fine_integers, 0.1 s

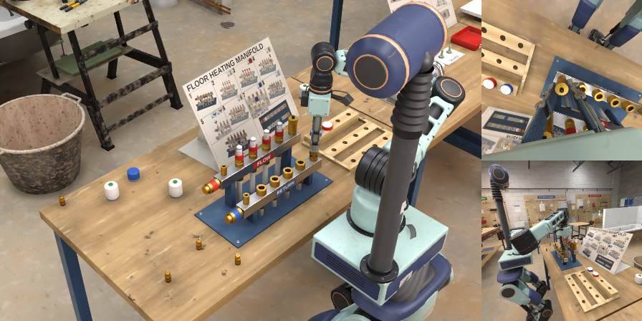R 352 -134 152, 0 1 -100, -62 79 1, 28. Base. Camera -569 1048 1253, 57 -54 -62, -69 -72 0
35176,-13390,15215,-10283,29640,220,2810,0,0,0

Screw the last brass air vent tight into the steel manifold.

35171,-13384,14692,-9365,29905,137,0,4,1,0
